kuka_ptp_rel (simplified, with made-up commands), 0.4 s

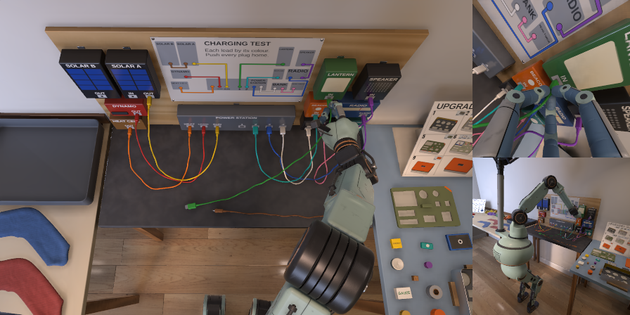R joints 27 31 99 -59 -39 102, 666 -204 1039, 91 11 -41, 30 -84 45, 4, tips 0 -11 146, 8 4 146, -9 4 145. Torso joints 263. Base. Camera 178 31 1877, 35 3 -94, 9 -100 1

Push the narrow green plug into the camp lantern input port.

PTP_REL {A1 -0.22, A2 0.50, A3 -0.86, A4 -0.19, A5 0.35, A6 0.40}
GRIP(0.0)
